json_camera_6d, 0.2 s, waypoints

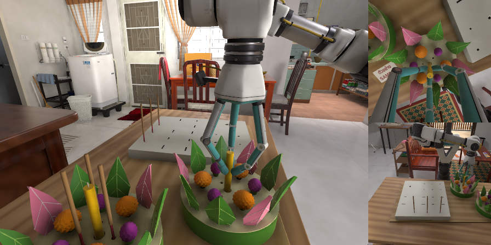R 93 92 374, 0 93 38, 95 -12 30, 8, tips 0 -11 198, 10 6 199, -6 4 199. Camera 1105, 0 -94 -35
{"arm": {"position": [0.093, 0.092, 0.374], "rotation": [-0.322, -0.357, 0.877, 0.947, -0.124, 0.297], "gripper": 0.008, "thumb": [0.000, -0.011, 0.198], "index": [0.010, 0.006, 0.199], "middle": [-0.006, 0.004, 0.199]}}

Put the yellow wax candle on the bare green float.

{"arm": {"position": [0.093, 0.098, 0.376], "rotation": [-0.323, -0.352, 0.878, 0.946, -0.123, 0.299], "gripper": 0.000, "thumb": [0.000, -0.007, 0.197], "index": [0.005, 0.003, 0.197], "middle": [-0.002, 0.001, 0.197]}}
